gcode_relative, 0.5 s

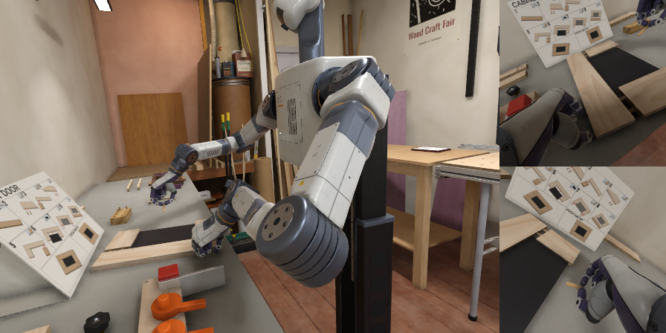R 530 -325 82, 4 7 -100, 100 -3 4, 0, tips 17 35 107, 19 53 108, 7 44 65, -10 41 58, -22 41 52. L 396 -29 16, -3 -34 -94, -100 8 0, 18, tips 15 -23 124, 15 -70 125, 6 -43 74, -10 -40 66, -22 -39 60. Base. Camera 432 679 386, -25 -95 -18, -96 27 -8

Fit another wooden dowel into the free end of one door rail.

T1 G91 G1 X-90.0 Y-9.3 Z-37.5 A19.3 B0.3 C-1.6 S0.0
T2 G91 G1 X0.0 Y0.0 Z0.0 A0.0 B0.0 C0.0 S18.8
